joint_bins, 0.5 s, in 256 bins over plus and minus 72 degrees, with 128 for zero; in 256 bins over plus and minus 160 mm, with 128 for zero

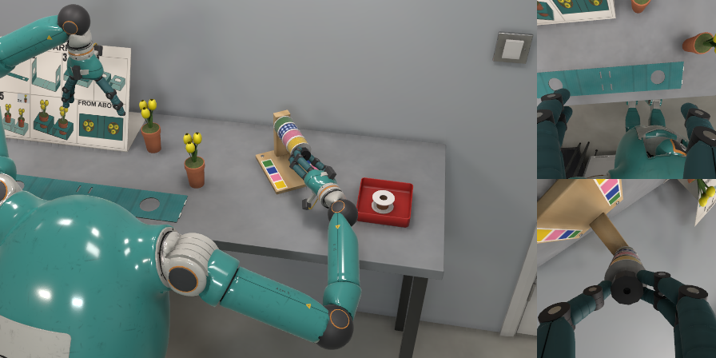R joints 16 67 16 108 -44 27 59, 563 -338 123, 77 64 0, -53 64 55, 27, tips 0 -24 144, 12 20 146, -12 21 146. L joints 138 69 -62 101 -56 115 -16, 408 164 289, 0 0 -100, 0 -100 0, 126, tips 0 75 145, 12 -74 147, -12 -74 147. Torso joints 382. Base. Camera -768 -719 1272, 70 25 -66, 32 -95 -2

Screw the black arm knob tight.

127 130 128 128 130 127 132 25 128 128 128 128 128 128 128 128 128 128 128 128 128 128 128 128 255 128 128 128 128 128 128 128 128 128 128 128 128 128
